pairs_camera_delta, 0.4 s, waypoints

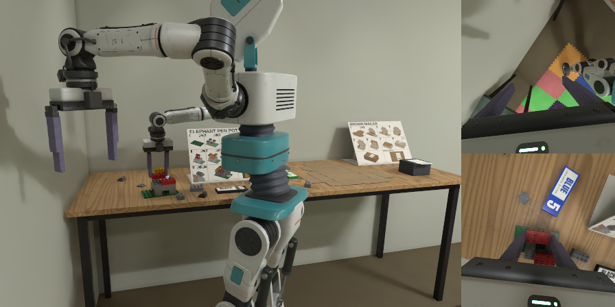R -338 95 1490, -6 94 33, 91 -8 40, 63. L -332 16 745, -1 98 20, 51 -17 85, 128. Base. Camera 1257, 1 -98 -20

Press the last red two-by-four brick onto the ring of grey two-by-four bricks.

R: position x=+0 y=+7 z=-1 grip=-10 | L: position x=+0 y=+0 z=+0
